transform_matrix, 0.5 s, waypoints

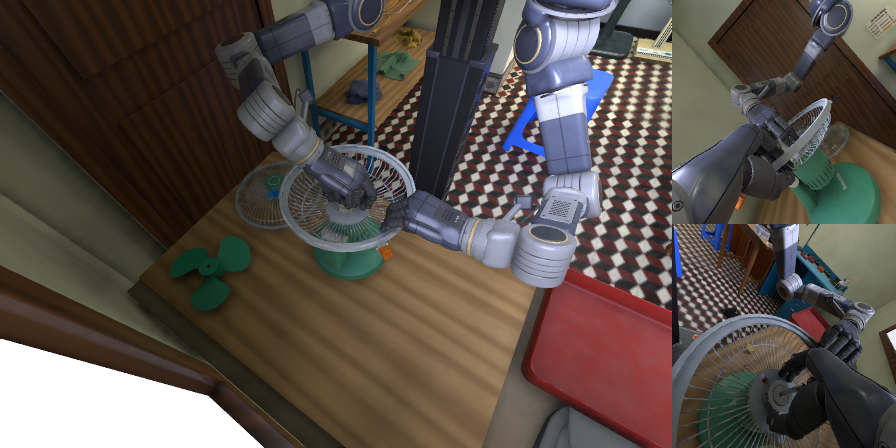R 464 0 195, 0 0 -100, -35 94 0, 51, tips 15 14 124, 24 80 126, 7 80 126, -10 40 66, -21 39 59. L 465 113 200, 5 -62 -78, 4 78 -62, 0, tips 15 -37 124, 20 -49 124, 4 -50 125, -12 -51 123, -28 -63 109. Base. Camera 788 241 686, -44 -38 -82, -56 82 -8
right matrix: -0.936 -0.352 0.000 0.464 -0.352 0.936 0.005 0.000 -0.002 0.004 -1.000 0.195; gripper: 0.051; thumb: 0.015 0.014 0.124; index: 0.024 0.080 0.126; middle: 0.007 0.080 0.126; ring: -0.010 0.040 0.066; little: -0.021 0.039 0.059
left matrix: -0.998 0.041 0.046 0.465 0.003 0.782 -0.623 0.113 -0.062 -0.622 -0.781 0.200; gripper: 0.000; thumb: 0.015 -0.037 0.124; index: 0.020 -0.049 0.124; middle: 0.004 -0.050 0.125; ring: -0.012 -0.051 0.123; little: -0.028 -0.063 0.109
base: 0.000 0.000 0.000

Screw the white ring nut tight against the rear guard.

right matrix: -0.937 -0.348 0.002 0.465 -0.348 0.937 0.002 0.000 -0.002 0.001 -1.000 0.195; gripper: 0.023; thumb: 0.016 0.030 0.123; index: 0.023 0.067 0.125; middle: 0.006 0.068 0.124; ring: -0.010 0.040 0.065; little: -0.021 0.040 0.059
left matrix: -0.998 0.036 0.048 0.466 -0.002 0.781 -0.625 0.114 -0.060 -0.624 -0.779 0.201; thumb: 0.016 -0.067 0.109; index: 0.019 -0.035 0.117; middle: 0.004 -0.049 0.124; ring: -0.012 -0.045 0.120; little: -0.028 -0.061 0.109
